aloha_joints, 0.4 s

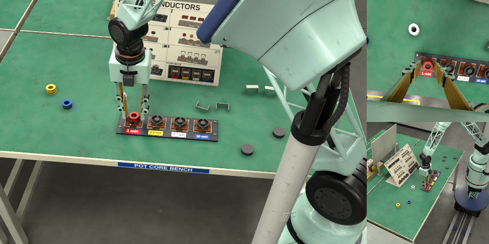R joints -34 38 114 0 29 54, 609 385 58, 0 0 -100, -34 -94 0, 49. Torso joints 53. Base. Camera -373 542 1065, 65 -22 -73, -28 -96 5
[-0.586, 0.657, 1.986, 0.001, 0.501, 0.934, 0.28, 0.053, 0.000, 0.000, 0.000]

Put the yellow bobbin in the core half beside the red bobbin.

[-0.600, 0.657, 1.893, 0.001, 0.595, 0.947, 0.28, 0.053, 0.000, 0.000, 0.000]
